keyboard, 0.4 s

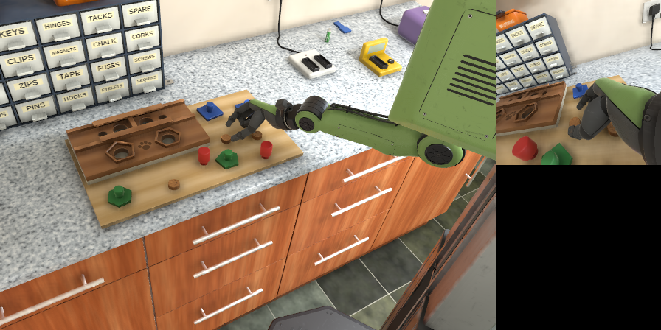R 23 764 872, -74 64 -19, -25 0 97, 25, tips 15 19 125, 15 74 126, 6 44 74, -10 40 66. Base. Camera 1722, 6 71 70, 100 -8 0

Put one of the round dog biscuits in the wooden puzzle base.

> a9 f20 s2
